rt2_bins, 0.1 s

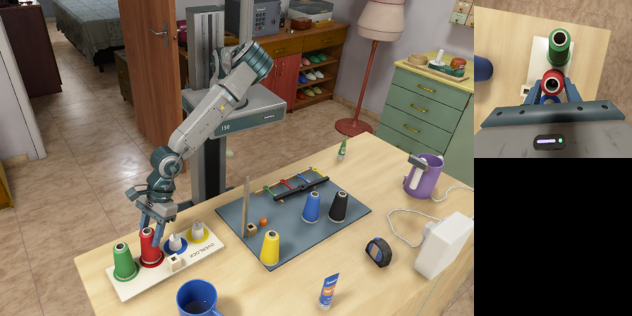R 513 -475 100, 16 -36 -92, -92 -38 -1, 44. Base. Camera 1194 -601 839, -71 41 -58, 48 88 3

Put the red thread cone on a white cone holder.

0 129 128 126 128 128 128 174 128 128 128
